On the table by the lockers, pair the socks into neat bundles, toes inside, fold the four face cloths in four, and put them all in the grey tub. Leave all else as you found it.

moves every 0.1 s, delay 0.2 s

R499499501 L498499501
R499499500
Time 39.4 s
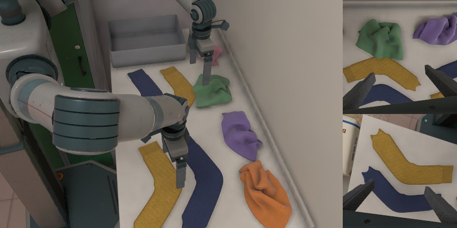C547 R497718396500600500471500596128e461597340 L524710501500600500529500404128e466623560

R500498498500501499500
R502497494500502499500e497506494
R505496490499504498500e494510488 L499499500
R508496485499506498500e492515483
R511495480499509497500e488519478
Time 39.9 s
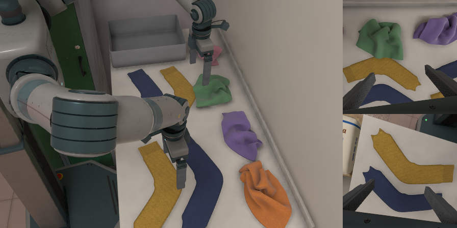C547 R498718395500600500472500596128e460598339 L524710501500600500529500404128e466623560

R512495476499511496500e484523473
R513496472499512496500e482529470
R513497470499513496500e482535470
R513499468500514497500e481540470
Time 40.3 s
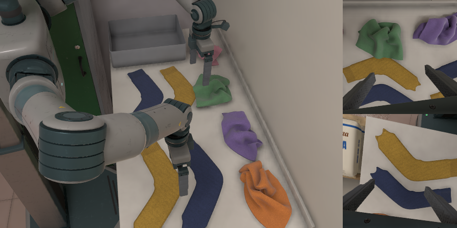C547 R502717388504600499482502598128e456604332 L524710501500600500529500404128e466623560

R513501467500516497500e481546471
R512503468500516497500e482551473
R510506470500517498500e485556476
R508509474500517499500e488559480
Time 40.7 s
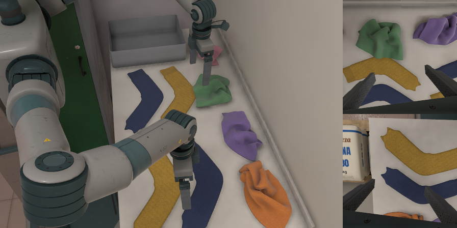C547 R506717377507600499498501600128e448617321 L524710501500600500529500404128e466623560

R507512478500517500500e491562484
R506515482500516501500e496564490
R505516486500515501500e499564494
R504516491501513502500e501563499
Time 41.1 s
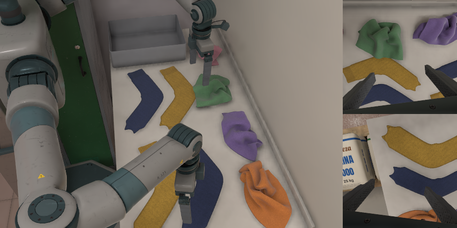C547 R509720369508600498518500598128e442636314 L524710501500600500529500404128e466623560

R503517495501512502500e503561503
R503515499501511503500
R502515504501509503500
R503512506501508503500e510550512
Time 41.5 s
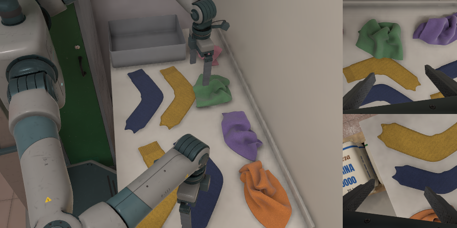C547 R512727366504600499534500594128e443660313 L524710501500600500529500404128e466623560

R503510508501506502500e510543513
R502508508500505502500
R501506507500504502500
R500504505
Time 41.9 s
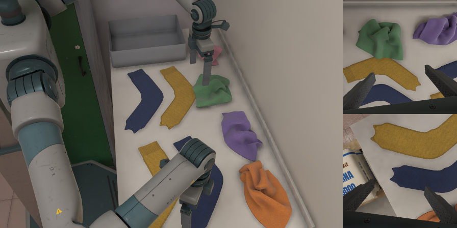C547 R513730368501600500541499591128e445671315 L524710501500600500529500404128e466623560

hold
hold
R499499501
hold
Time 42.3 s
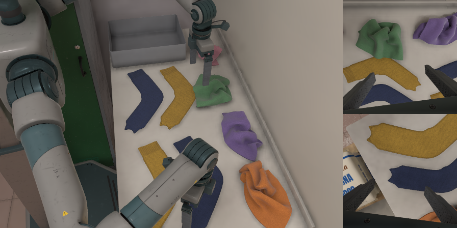C547 R514732369500600500543500590128e447677318 L524710501500600500529500404128e466623560

hold
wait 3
R497498500
hold
R497498501
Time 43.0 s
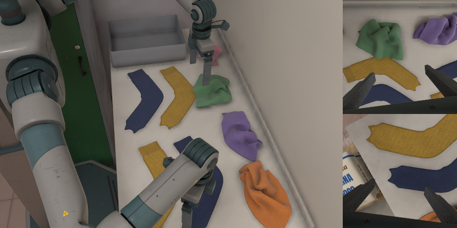C547 R514732369500600500543500590128e447677318 L524710501500600500529500404128e466623560

hold
R498498501
hold
hold
R498499500500500500493 L495499488500499500493
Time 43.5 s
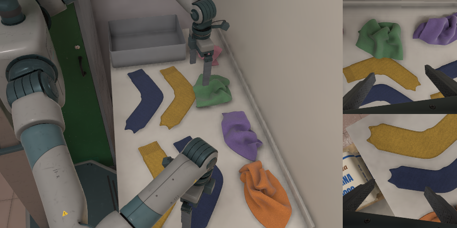C547 R513732369500600500543500590128e447676318 L524710501500600500529500404128e466623560

R498500500500500500480 L491500474500498500480
R499502500 L487504456500496500500
R499503500500500500466 L484508443500494499486e512501461
R499505500 L483514437500493499500e513504455
R498506500500500500467 L483518437500493500486e512507453
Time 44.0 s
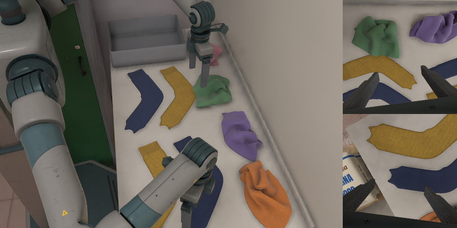C547 R513732369500600500543500590128e447676318 L522710494500600500531500405108e467623556

R498508500 L484522441500494500500e512513453
R498509501500500499486 L485525445499494500487e511516455
R499509501 L487528450499494499500
R499510501500500500489 L489531454499494499488
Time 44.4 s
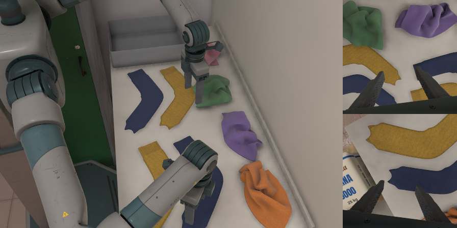C547 R513734369499600500543500590081e446677318 L516716473500600501539501408080e471624541

R499511501 L491534459499494500500
R499513500500500500493 L493537463500494500493
R499513500 L495540469500494500500
R498513500500500499496 L496541475500495499497
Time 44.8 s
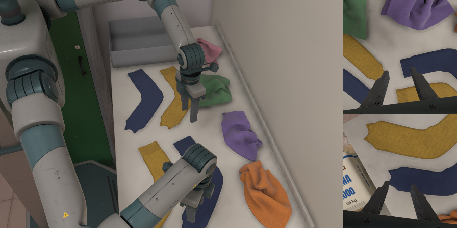C547 R513738369500600500543500590056e446679318 L512726457500600500545500411055e473630528

R498510501e499511503 L497536483499496499500
R498508501e499511503 L497528489e503530488
Re501509503 L498516494e501523494
L498508497
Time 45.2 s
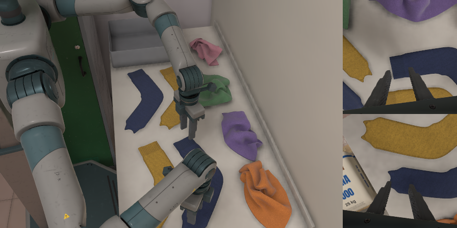C547 R513743369500600500543500590045e445681318 L511740448500600501550501414045e474640518

hold
hold
hold
hold
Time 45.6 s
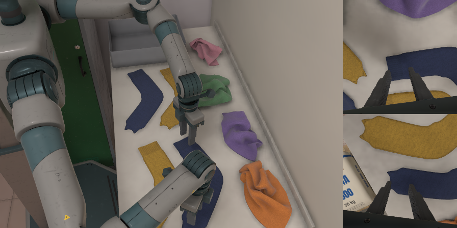C547 R513744369500600500543500590045e445682319 L511744446500600500551500414045e475645517

R499499501
L498498501
hold
L498498501
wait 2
R499507501 L498507501
R499515501 L498515501
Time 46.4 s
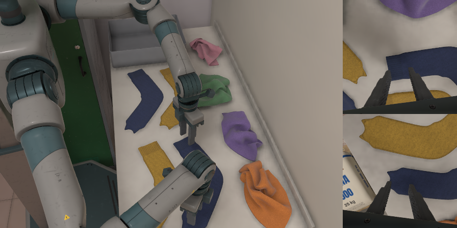C547 R513744369500600500543500590045e445683319 L511744446500600500551500414045e475645518

R499522501 L498522501e501524497
R499522501e498511503 L499522500e500529498
R499516501e500510504 L499516501e500525499
L499508501
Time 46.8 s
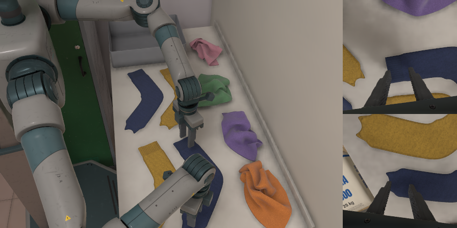C547 R513749369500600500543500590045e445685319 L510749446500600500551500414045e475648518

hold
hold
hold
hold
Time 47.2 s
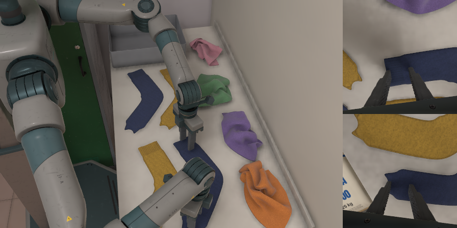C547 R513753370500600500543500590045e444687320 L511752447500600500551500414045e475654518

R499500500 L499500501
R498501501 L499501501
R498503501 L499503501
R498503501 L499504500
R499504500 L498504500
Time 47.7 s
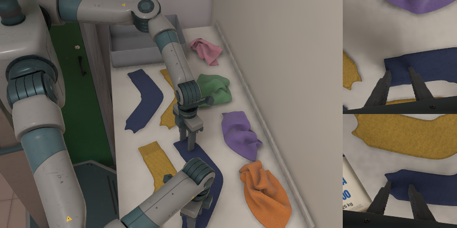C547 R513753370500600500543500590045e444687320 L511753447500600500551500414045e475654518

R499504500 L498504500
R499504500 L499504501
R499504501 L499504501
R499504501 L499504501
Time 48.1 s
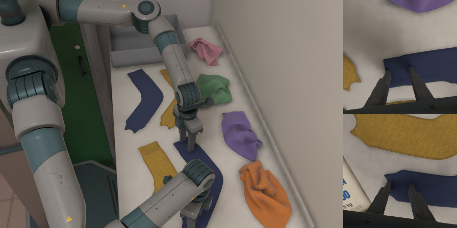C547 R513755369500600500543500590045e444688320 L511755446500600500551500414045e475656518

R499504501 L499504501
R499504500 L499504501
R499505500 L499504500
R499499500 L499499501
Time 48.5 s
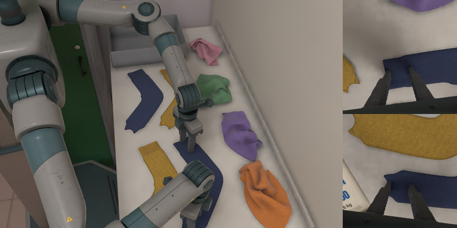C547 R513756370500600500543500590045e444688320 L511756446500600500551500414045e475657518

hold
hold
hold
hold
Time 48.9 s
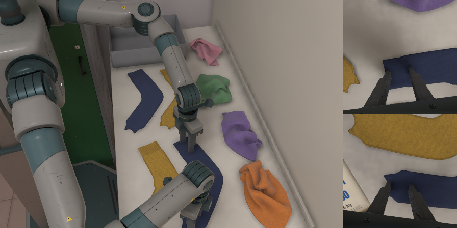C547 R513756370500600500543500590045e444688320 L511756446500600500551500414045e475657517

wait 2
R498500501 L499500500
R498501501 L499501500
hold
L498501501
R499502500 L498502501
R499502501500500501494 L499502500500500500494
R500501503 L500502498
R500502504500500500492 L501501497500500500493
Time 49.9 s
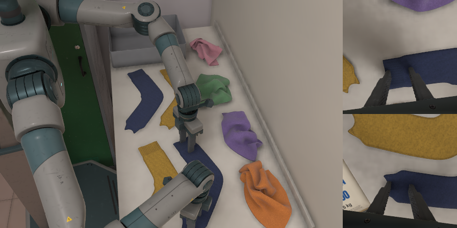C547 R513756370500600500543500590045e444688320 L511756447500600500551500414045e475657517

R501502505 L501501496
R501502504499500500494 L501502496500500500494
R501502505 L502502496
R500502505500500500493 L502501496500500500493
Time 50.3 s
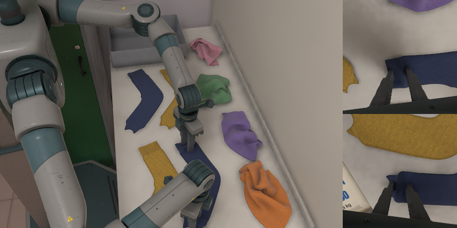C547 R514756371500600501543499590026e445690321 L511756446500600500551500414026e474658516

R501502505500500500500 L502501496
R501501505500500500494 L502502496500500500494
R501502506 L502502495
R500502506500500500495 L502501496499500499495
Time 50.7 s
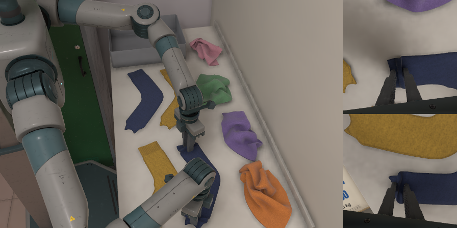C547 R515756372500600500543500590019e445691322 L512756445500600501551501414019e474658514

R500502505 L501501496
R500502505500500500495 L501501497499500500495
L501502497500500500500
R500502503
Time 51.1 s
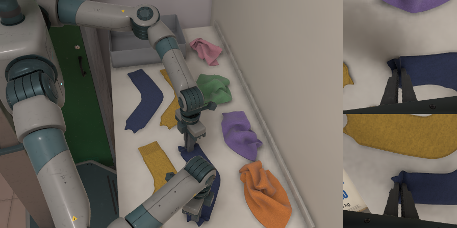C547 R515756373501600500543500590004e447692323 L513756443500600500551500414003e474659513

hold
R499501501 L499501499
R499502501
hold
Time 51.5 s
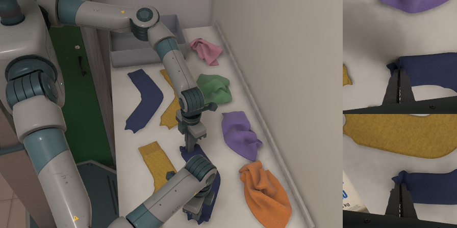C547 R516756374500600500543500590004e447693324 L513756442500600501551500414003e474659512

L499502500
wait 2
R500493500 L500494500
R502484500 L502484500
R505470500 L504470500
R505457502 L505457501
R505449504e516478500 L505450504e501471504
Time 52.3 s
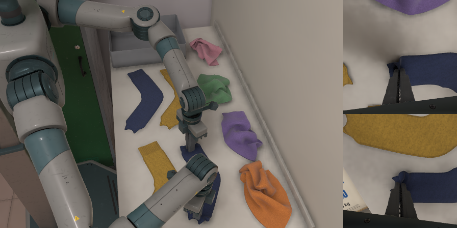C547 R517752374500600500543500590004e448691324 L514752442500600500551500414003e474657512

R504446507e519469499 L504446508e501468507
R502445513e522464500 L501445514e500466514
R500446519e523469504 L499446520e499466520
R497453524e522477507 L496453525
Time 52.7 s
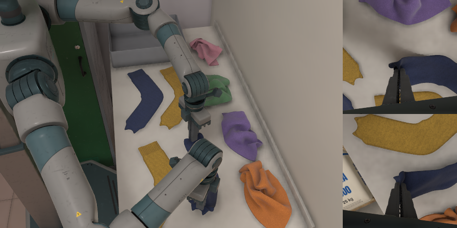C547 R519738375501600500543500590004e452685323 L516738443500600500551500414003e474649514

R493463527e521483509 L494463528
R491477529e519489510 L491477529
R489487531e517492510 L489487531
R487493534e517495511 L486493534
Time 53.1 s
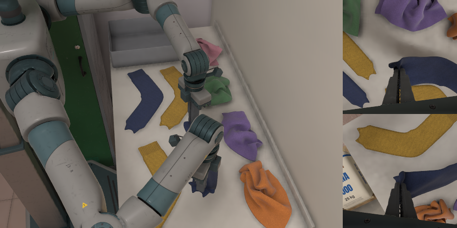C547 R518723383501600500544500590004e459676324 L515723451500600500551500414003e474638523

R485495536e518497513 L485496537
R483496540e520501516 L483497540
R481496543e523502520 L482497543
R480496546e525499521 L480497546
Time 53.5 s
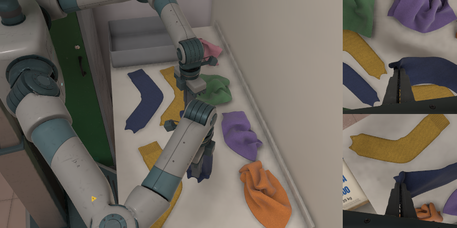C547 R515721394501600500544500590004e465674327 L512721462501600500551500414003e473634535

R479496547e527494523 L479497548
R478497549e529492526 L479498550
R477497551e531494531 L478498552
R477497552e532494534 L478498553
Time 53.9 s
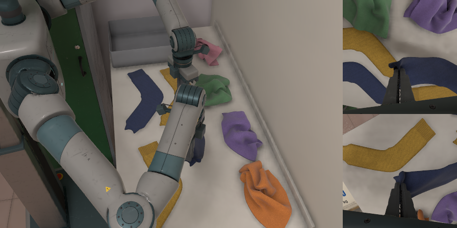C547 R509720409501600500544500590003e473673334 L506720478501600500551500414003e471631550

R477497553e533495539 L477498554
R476498554e534491543 L477498555
R476498554e533493546 L477498556
R473495559e532488548 L475497562
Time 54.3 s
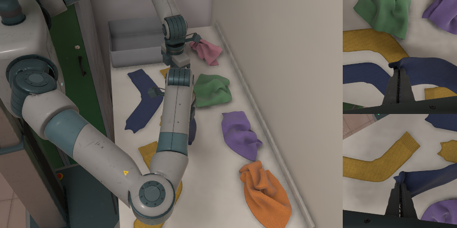C547 R503720426501600500544500590003e484671344 L500720494500600500551500414003e465629567

R496495500499500499500e495502494 L494497503 B500500500
hold
L498498504499500499500 B500501500
hold
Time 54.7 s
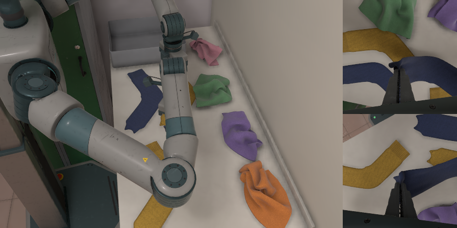C547 R500720432500600500544500590003e490670352 L498720498500600501550501414003e461628574

R497497502
L496498503
L497497501
L499497498
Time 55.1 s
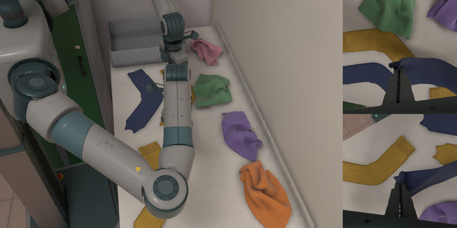C547 R501720430501600500544500590003e489670351 L499720497500600500550500414003e462628574

L501498497
hold
hold
hold
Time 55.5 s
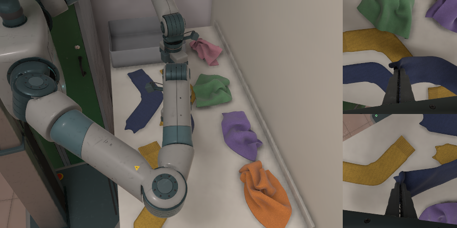C547 R501720431501600500544500590003e489670351 L499720496500600500550500414003e463628572

L498498503
L497499503
hold
hold
R497497504 L498499505
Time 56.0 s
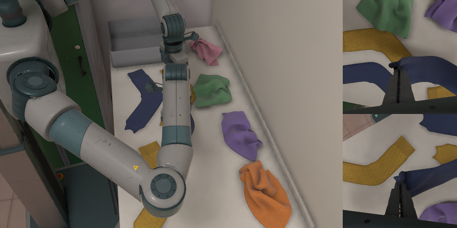C547 R501720430501600500544500590003e489670350 L499720495500600500550500414003e463629571

R497498507 L497498507 B500497500
R496498510 L497498510 B499494500
R496498510 L497498510 B499493500
L497498507
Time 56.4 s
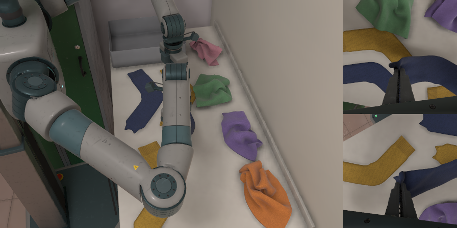C547 R501720431501600500544500590003e489670350 L499720495500600500550500414003e463629571

R497498503 L497498504 B500498500
R498498503 L498499504
R498498504 L498499504 B500498500
R497498505 L497499505 B499497500
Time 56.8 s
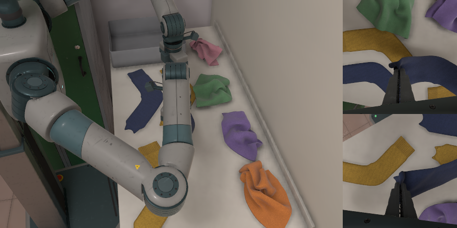C547 R501720431501600499544500590003e490671350 L499720496500600500551500414003e463629570

R497499505 L497499505 B499496500
R497499506 L497499506 B499495500
R498499507 L498499507 B500494499
R498500508 L498500508 B500494499
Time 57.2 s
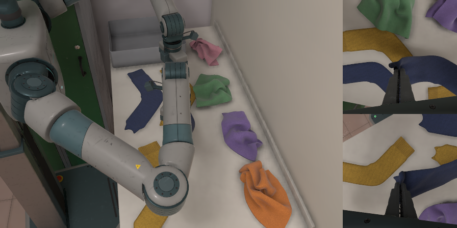C547 R500720431501600499544500590003e491671350 L499720496500600500551499414003e462629570

R498500509 L498500509 B499493500
R497499510 L496499510 B499492500
R496498511 L495498511 B499492500
R496499512 L496498512 B499492500
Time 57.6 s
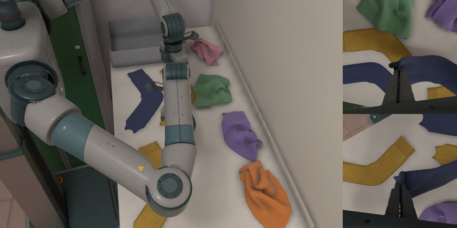C547 R501720431501600499544500590003e493671349 L499720496500600500551500414003e462629569

R496499513 L497499513 B499491500
R496499514 L497500514 B499490500
R496499514 L496500514 B498490500
R496499514 L496499514 B498490500
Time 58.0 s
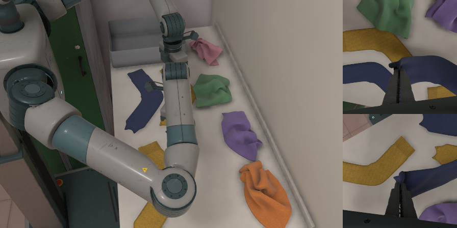C547 R500720431501600499544500590003e496672349 L499720496500600500551499414003e461629569

R496499514 L495499514 B499490500
R496499515 L496499515e494498508 B499490500
R497499515 L496500515e493499510 B498489500
R496499515 L496499515 B498489500
